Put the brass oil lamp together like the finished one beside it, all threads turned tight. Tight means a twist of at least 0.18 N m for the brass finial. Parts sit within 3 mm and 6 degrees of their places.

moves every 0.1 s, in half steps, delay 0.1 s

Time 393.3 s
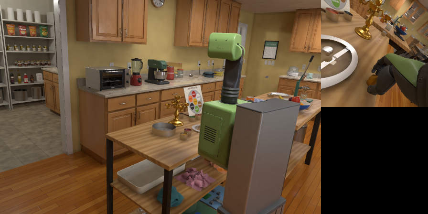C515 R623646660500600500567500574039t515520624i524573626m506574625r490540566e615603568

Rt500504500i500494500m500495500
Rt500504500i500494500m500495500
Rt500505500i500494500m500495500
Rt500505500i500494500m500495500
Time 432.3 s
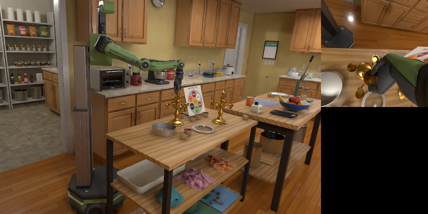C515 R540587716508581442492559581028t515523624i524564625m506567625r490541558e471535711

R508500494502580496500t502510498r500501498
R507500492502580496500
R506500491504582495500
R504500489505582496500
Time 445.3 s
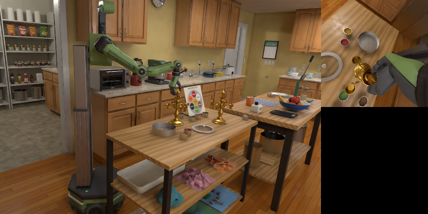C515 R540587715539584538436555446037t516519624i524571625m506573626r489542556e466547704

R509500496503386498500
R510500497502384496500r500500504
R513500500501382494500t499500500
R511500504501382494500
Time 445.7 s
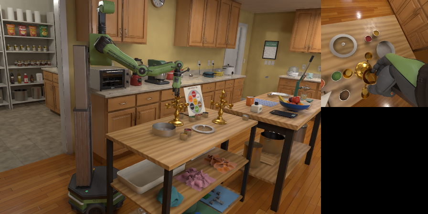C515 R540587715503582557491557418039t516520624i524573625m506574626r490540564e467545701

R509498506499382496500
R508498507499384496500
R507498510499384496500
R506500511496382495500
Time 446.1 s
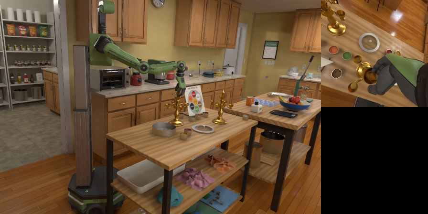C515 R540587715462583542556556439039t515520624i524573625m506574626r490540565e471539701

R504500512496382495500
R500500513496382498500
R498498514494382499500
R497500512494384499500
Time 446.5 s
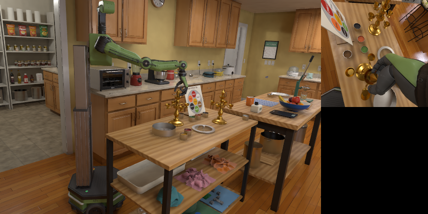C515 R541587715446584499584554500039t515520624i524573625m506574626r490540565e474530704

R494500512494384499500
R492500509494384502500
R489500508495382504500
R489500506495382504500
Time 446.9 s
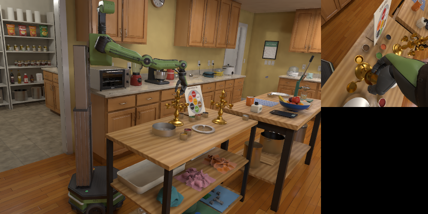C515 R540587716465583457558555560039t515520624i524573625m506574626r490540565e474528708

R487502502496382505500
R487500500496382505500
R488500497498384507500
R488500494498384507500
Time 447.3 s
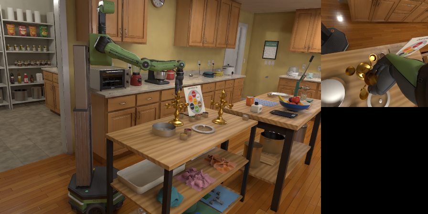C515 R540587716508581442494558581039t515520624i524573625m506574626r490540565e471535711

R491500492500382507500
R493500490500382507500
R496500488502384506500t500501500
R497500490502408503500t500502500
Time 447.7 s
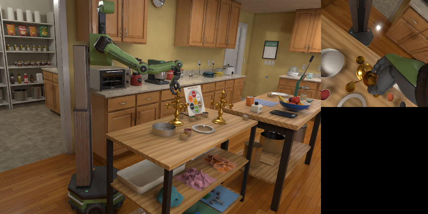C515 R539587716545582465434557549040t515519624i524573625m506574626r490540565e467543710

R501500494501452502500
hold
hold
R500500500t499502500
